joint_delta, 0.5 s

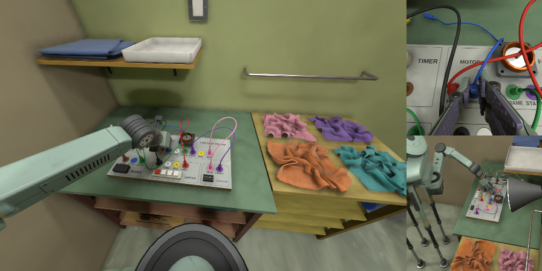R joints -89 109 84 135 94 51 -39, 677 67 70, 57 -16 -81, -28 -96 0, 13. Torso joints 558. Base. Camera 237 -15 512, 72 -13 -69, -18 -98 0

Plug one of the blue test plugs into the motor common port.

R504494496498494516505498 B500500500
